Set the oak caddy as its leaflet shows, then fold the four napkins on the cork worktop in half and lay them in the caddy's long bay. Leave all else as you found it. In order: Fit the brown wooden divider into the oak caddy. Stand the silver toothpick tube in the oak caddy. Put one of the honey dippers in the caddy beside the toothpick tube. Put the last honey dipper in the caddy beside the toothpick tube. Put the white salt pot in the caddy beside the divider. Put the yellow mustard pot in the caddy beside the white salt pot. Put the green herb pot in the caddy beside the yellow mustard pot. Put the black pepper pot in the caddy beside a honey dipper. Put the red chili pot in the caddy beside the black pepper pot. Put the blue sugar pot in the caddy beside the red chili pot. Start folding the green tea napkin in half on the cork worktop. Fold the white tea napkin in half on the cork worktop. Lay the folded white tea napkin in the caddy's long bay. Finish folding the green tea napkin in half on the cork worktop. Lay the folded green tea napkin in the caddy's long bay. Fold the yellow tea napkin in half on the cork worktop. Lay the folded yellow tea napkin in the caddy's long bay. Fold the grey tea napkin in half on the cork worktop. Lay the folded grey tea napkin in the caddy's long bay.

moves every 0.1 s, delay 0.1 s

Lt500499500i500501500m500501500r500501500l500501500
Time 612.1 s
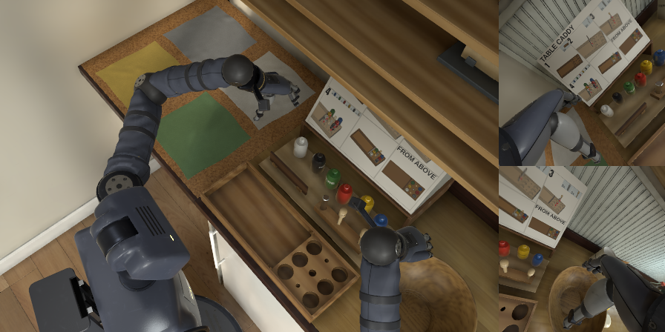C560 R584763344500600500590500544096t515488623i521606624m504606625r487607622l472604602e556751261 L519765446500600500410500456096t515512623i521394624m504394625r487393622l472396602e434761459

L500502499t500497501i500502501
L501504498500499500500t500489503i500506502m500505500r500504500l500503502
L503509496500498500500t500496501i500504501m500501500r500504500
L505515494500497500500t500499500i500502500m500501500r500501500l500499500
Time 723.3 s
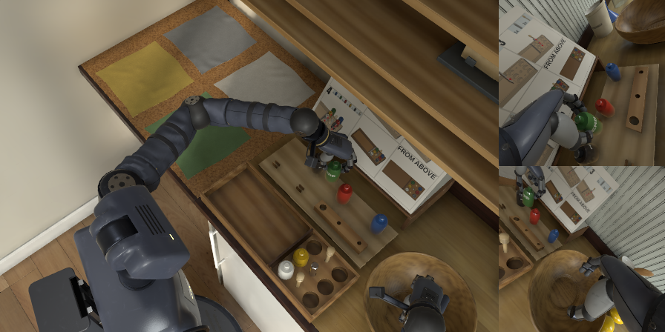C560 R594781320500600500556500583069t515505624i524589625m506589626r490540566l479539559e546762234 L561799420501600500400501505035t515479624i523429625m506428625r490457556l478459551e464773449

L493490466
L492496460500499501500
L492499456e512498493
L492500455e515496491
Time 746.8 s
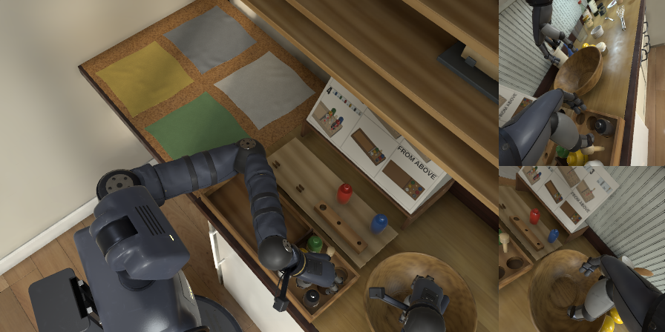C560 R594782320500600500556500583069t515505624i524589625m506589626r490540566l479539559e546762234 L543795336504600504400503509048t515485625i524422626m506422625r490460566l478460559e499769414

L512499538499501501500
L513500542t500501500m500499500
L514500544
L515499544499500501500t500501500m500499500
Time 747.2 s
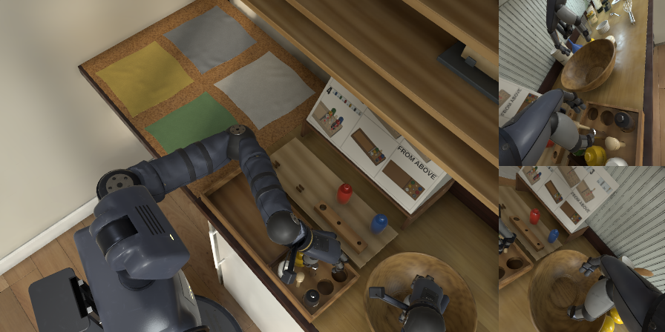C560 R594781320500600500556500583069t515505624i524589625m506589626r490540566l479539559e546762234 L547795350503600503400502510050t515485625i524420626m506421625r490460566l478460559e493770424

L515499544
L515499544499501500500t500501500i500499500m500499500
L515499544
L514500544t500502500i500498500m500499500
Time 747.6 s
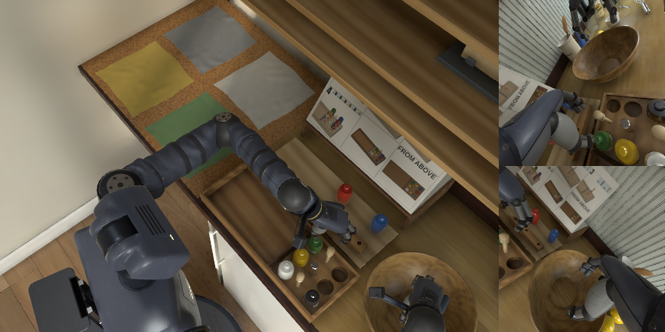C560 R594781320500600500556500583069t515505624i524589625m506589626r490540566l479539559e546762234 L554795371502600502401502511052t515486625i524420626m506420625r490460566l478460559e482771436

L514500543500500501500m500499500
L514500543499501501500m500499500e486495513
L515499543m500499500e486497512
L514499543m500499500e489498509
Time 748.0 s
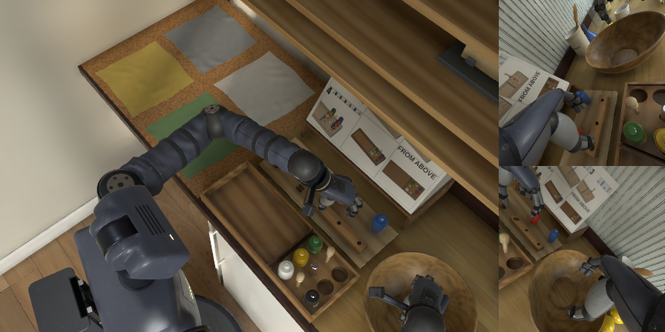C560 R594782320500600500556500583069t515505624i524589625m506589626r490540566l479539559e546762234 L561795390501600501401501512054t515488625i524418626m506419625r490460566l478460559e475770442

L513502538500500501500
L513506533
L513510524500500500500
L511514517
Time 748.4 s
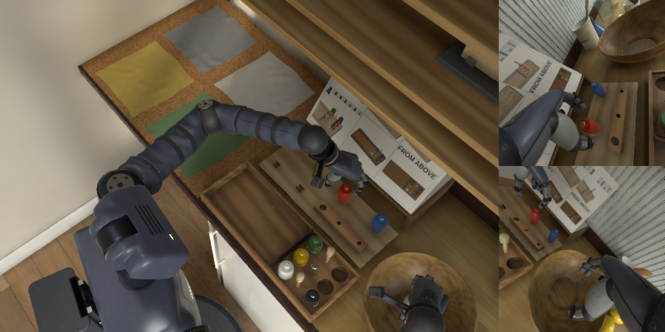C560 R593781320500600500556500583069t515505624i524589625m506589626r490540566l479539559e546762234 L566796404500600500401500512055t515488625i524418626m506418625r490460566l478460559e474770443

L509515510
L507514507
L505510504
L503506503
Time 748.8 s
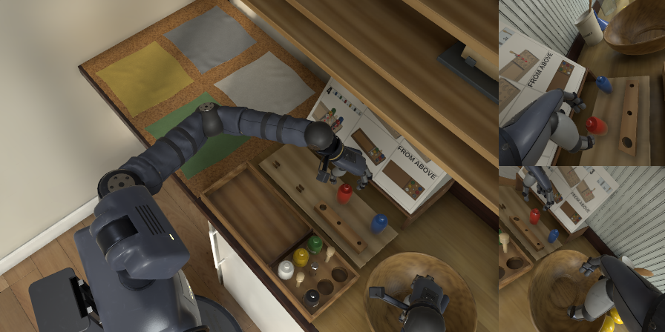C560 R594781320500600500556500583069t515505624i524589625m506589626r490540566l479539559e546762234 L570802410500600500401500512055t515488625i524418626m506418625r490460566l478460559e474773442

L502503501
hold
hold
hold
